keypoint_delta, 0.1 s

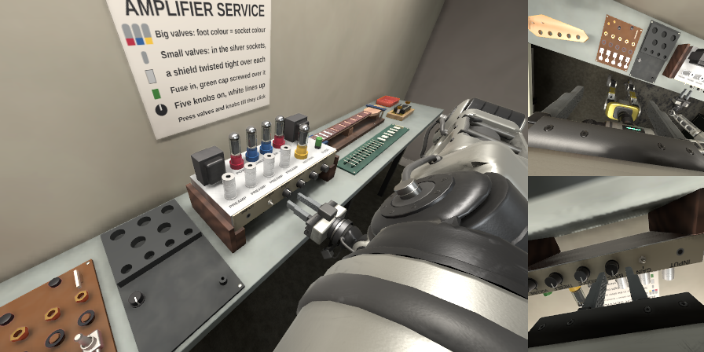R 91 408 407, -68 0 74, -74 0 -68, 34. L -351 -81 22, 0 100 0, 67 0 74, 110. Base. Head -48 38. Camera 497, 0 61 79, 100 0 0

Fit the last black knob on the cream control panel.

R484501475500500500500500500 L500500500 B500500500
